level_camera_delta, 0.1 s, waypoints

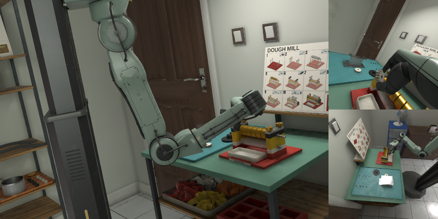R 230 383 1416, -13 83 55, 12 -54 84, 22, tips 19 28 148, 20 83 150, 8 54 76, -14 52 67. Base. Camera 1300, -3 20 98, 99 16 0

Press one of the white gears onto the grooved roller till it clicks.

R610470410527522524486t501517496i502483496m500500500r500500500 B500500500
